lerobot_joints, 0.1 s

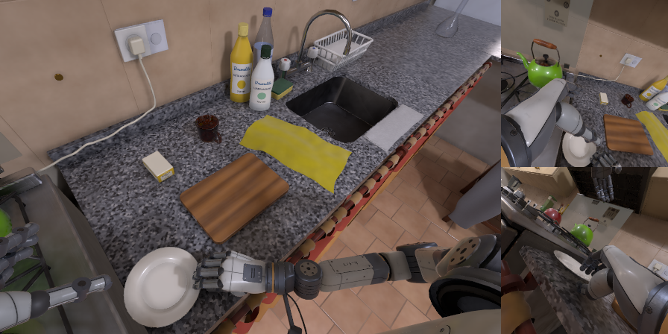R joints 0 34 -52 119 -45 -14 65, 358 57 24, 53 52 -67, 47 47 74, 22, tips 15 30 123, 21 67 125, 4 67 125, -12 68 122, -27 70 109. L joints 35 50 13 131 73 -93 80, 416 189 320, 28 -75 -60, -93 -36 1, 96, tips 15 12 123, 21 -106 124, 4 -106 125, -13 -107 122, -28 -104 102. Torso joints 595. Camera 214 109 612, 44 -47 -77, -67 -74 7
{"right_j1.pos": -0.2, "right_j2.pos": 33.5, "right_j3.pos": -52.2, "right_j4.pos": 118.7, "right_j5.pos": -44.9, "right_j6.pos": -13.9, "right_j7.pos": 64.8, "right_grip.pos": 23, "right_thumb_x.pos": 14.8, "right_thumb_y.pos": 30.2, "right_thumb_z.pos": 123.2, "right_index_x.pos": 21.0, "right_index_y.pos": 67.3, "right_index_z.pos": 125.2, "right_middle_x.pos": 4.0, "right_middle_y.pos": 67.2, "right_middle_z.pos": 125.3, "right_ring_x.pos": -12.5, "right_ring_y.pos": 68.2, "right_ring_z.pos": 121.8, "right_little_x.pos": -27.3, "right_little_y.pos": 70.3, "right_little_z.pos": 109.3, "left_j1.pos": 34.9, "left_j2.pos": 50.0, "left_j3.pos": 13.3, "left_j4.pos": 131.4, "left_j5.pos": 73.1, "left_j6.pos": -93.2, "left_j7.pos": 79.5, "left_grip.pos": 100, "left_thumb_x.pos": 15.0, "left_thumb_y.pos": 12.0, "left_thumb_z.pos": 123.1, "left_index_x.pos": 21.1, "left_index_y.pos": -105.6, "left_index_z.pos": 124.2, "left_middle_x.pos": 4.0, "left_middle_y.pos": -106.2, "left_middle_z.pos": 125.3, "left_ring_x.pos": -12.6, "left_ring_y.pos": -106.9, "left_ring_z.pos": 121.5, "left_little_x.pos": -28.1, "left_little_y.pos": -104.4, "left_little_z.pos": 102.2, "t1.pos": 594.9}

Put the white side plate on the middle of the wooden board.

{"right_j1.pos": 2.1, "right_j2.pos": 32.1, "right_j3.pos": -53.7, "right_j4.pos": 116.8, "right_j5.pos": -43.8, "right_j6.pos": -14.8, "right_j7.pos": 64.2, "right_grip.pos": 35, "right_thumb_x.pos": 16.5, "right_thumb_y.pos": 17.8, "right_thumb_z.pos": 126.1, "right_index_x.pos": 21.0, "right_index_y.pos": 66.9, "right_index_z.pos": 125.3, "right_middle_x.pos": 4.1, "right_middle_y.pos": 67.0, "right_middle_z.pos": 124.8, "right_ring_x.pos": -12.5, "right_ring_y.pos": 68.1, "right_ring_z.pos": 121.8, "right_little_x.pos": -27.2, "right_little_y.pos": 70.2, "right_little_z.pos": 109.3, "left_j1.pos": 35.0, "left_j2.pos": 50.0, "left_j3.pos": 13.2, "left_j4.pos": 131.2, "left_j5.pos": 73.1, "left_j6.pos": -93.2, "left_j7.pos": 79.4, "left_grip.pos": 100, "left_thumb_x.pos": 15.0, "left_thumb_y.pos": 12.0, "left_thumb_z.pos": 123.1, "left_index_x.pos": 21.1, "left_index_y.pos": -105.6, "left_index_z.pos": 124.2, "left_middle_x.pos": 4.0, "left_middle_y.pos": -106.2, "left_middle_z.pos": 125.3, "left_ring_x.pos": -12.6, "left_ring_y.pos": -106.9, "left_ring_z.pos": 121.5, "left_little_x.pos": -28.1, "left_little_y.pos": -104.4, "left_little_z.pos": 102.2, "t1.pos": 594.6}
